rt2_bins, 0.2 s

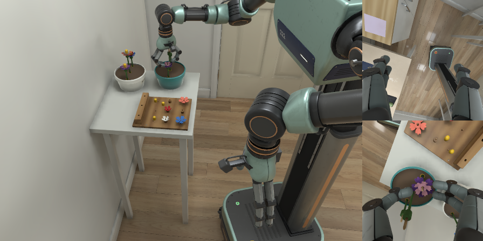R 435 -473 144, 0 0 -100, 96 30 0, 36, tips 0 -27 129, 12 26 130, -12 26 131. L 371 360 337, 0 0 -100, 0 -100 0, 126, tips 0 75 145, 12 -74 147, -12 -74 147. Base. Camera 586 713 931, -12 -71 -69, -98 19 -2

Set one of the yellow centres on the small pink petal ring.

0 131 133 138 128 128 135 200 128 132 128 128 124 128 128 124 128 128 128 128 128 128 128 0 128 128 128 128 128 128 128 128 128 128 128 128
